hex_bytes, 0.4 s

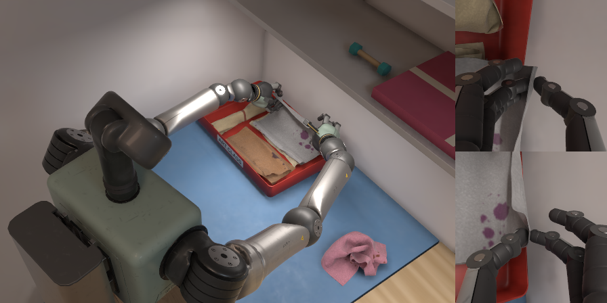R 318 1233 1268, 0 49 87, 60 -70 39, 0, tips 0 -12 146, 23 30 147, 0 5 143, -23 30 147. L 188 1244 1452, 61 58 54, 43 -81 38, 0, tips 0 11 145, 23 -19 146, 0 -6 144, -23 -19 147. Base. Camera 1349, 0 73 69, 100 -1 0

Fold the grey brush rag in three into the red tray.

7BF7498448877B9873FFF80080080080080080080080080080080080080B7388398AE8177F4FFC800800800800800800800800800800800800800800800
